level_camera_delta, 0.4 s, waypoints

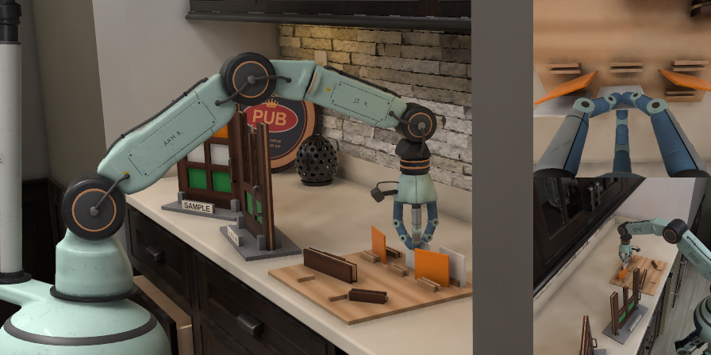R 277 546 1752, -1 100 0, 11 0 99, 3, tips 0 -9 146, 7 3 147, -10 6 147. Base. Camera 615, -1 22 98, 100 5 0

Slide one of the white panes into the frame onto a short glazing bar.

R500472500500501500497t500503498i495499498m506496497 B500501500
